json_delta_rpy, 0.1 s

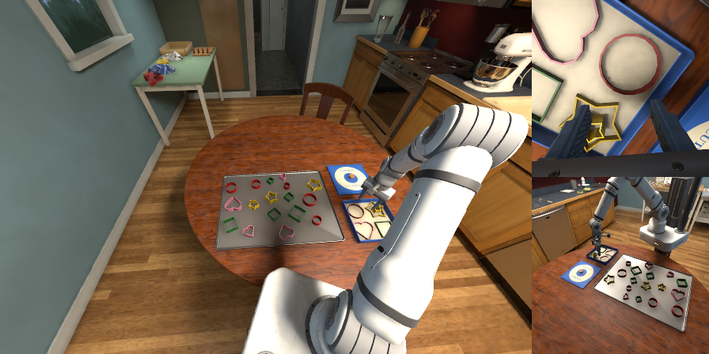R 582 -119 829, 0 -1 -100, 50 86 0, 59. Base. Camera -2 176 1517, 62 22 -75, 33 -94 0

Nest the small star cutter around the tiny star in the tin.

{"arm": {"position": {"x": -6.7, "y": 22.7, "z": 0.0}, "rotation": {"roll": -0.1, "pitch": 0.0, "yaw": 0.5}}}
